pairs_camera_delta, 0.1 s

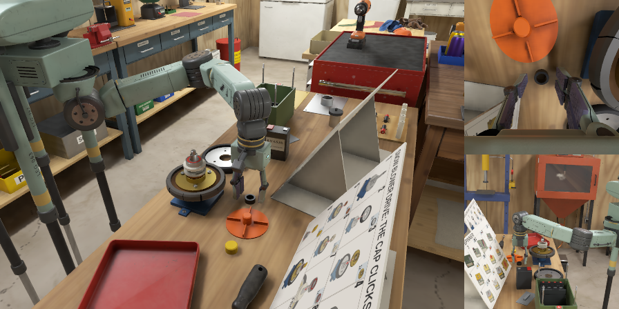R 46 99 868, 1 85 53, -90 -22 38, 52. Base. Camera 570, -2 -85 -53

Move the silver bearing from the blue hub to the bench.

position x=-1 y=-33 z=-21 | base forward=+0 left=+0 turn_left=+0.0
